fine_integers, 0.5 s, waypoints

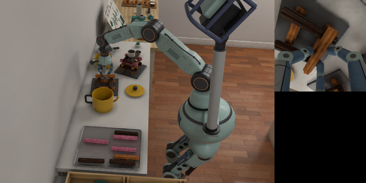R 587 -174 925, 0 1 -100, 21 -98 -1, 35, tips 0 -25 147, 22 13 147, -22 13 147. Base. Camera 134 1317 2036, 12 -77 -63, -98 -19 5
58721,-17408,92529,-31135,-3281,-30,3519,0,-2523,14689,2204,1305,14685,-2230,1324,14679,0,0,0

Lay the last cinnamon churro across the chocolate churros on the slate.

56114,-11655,98475,-31139,-3143,73,3507,0,-2512,14691,2192,1258,14639,-2284,1319,14686,-6,-5,0
